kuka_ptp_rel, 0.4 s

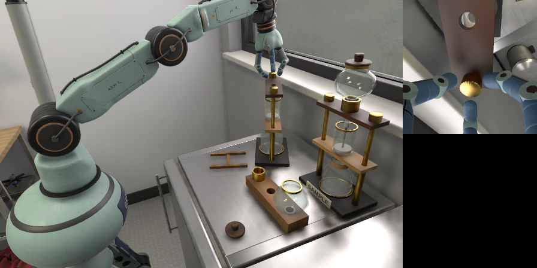R joints -8 55 22 -1 87 -107, 713 96 307, 20 3 -98, -42 91 -6, 36, tips 0 -26 146, 23 13 147, -22 13 147. Torso joints 314. Base. Camera 197 -715 589, 23 85 -48, 94 -32 -11

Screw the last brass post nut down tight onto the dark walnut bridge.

PTP_REL {A1 -0.02, A2 -0.72, A3 1.84, A4 -0.17, A5 -1.08, A6 -46.69}
GRIP(26.1)
SET_thumb({thumb_x 0.0, thumb_y 4.0, thumb_z 0.1})
SET_index({index_x -4.5, index_y -1.8, index_z 0.0})
SET_middle({middle_x 5.6, middle_y -3.7, middle_z -1.0})
